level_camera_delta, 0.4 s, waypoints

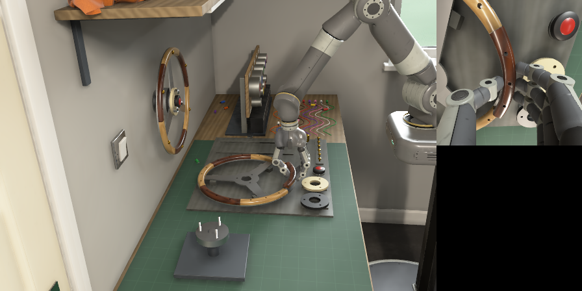R 227 814 1465, 7 100 -2, 98 -7 -17, 18, tips 0 -21 176, 30 18 178, 0 20 178, -30 19 178. Base. Camera 879, -2 43 90, 100 6 0

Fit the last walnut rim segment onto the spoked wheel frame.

R500510500500500499485t500514495i500493498m500489496r500493497 B500500500
